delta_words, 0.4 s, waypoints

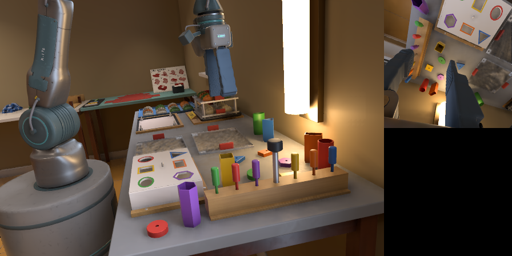R 50 94 666, 0 100 0, -26 0 97, 69. Base. Camera 336, -3 26 96, 99 11 0

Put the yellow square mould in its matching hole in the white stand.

R right 7 down 118 near 16 cw 14 close 21
